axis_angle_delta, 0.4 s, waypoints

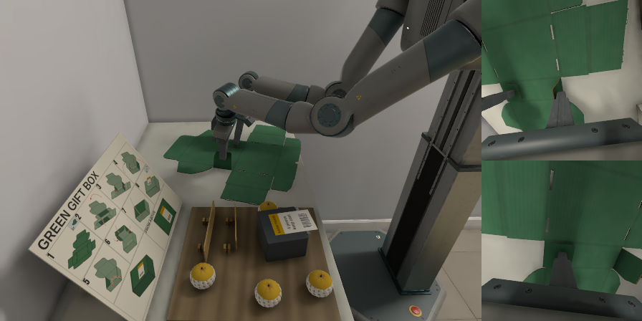R 647 -231 23, 21 11 -97, 27 95 17, 0. L 697 -52 67, 11 -20 -97, 27 95 -16, 0. Base. Camera 634 898 689, 0 -83 -56, -100 1 -1

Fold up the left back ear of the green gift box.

right position: 0.0 0.0 -0.8; rotation: -0.87 -0.17 -0.46 0.5
left position: -1.5 -5.3 -4.7; rotation: -0.98 0.18 0.03 0.9
base: 0.0 0.0 0.0
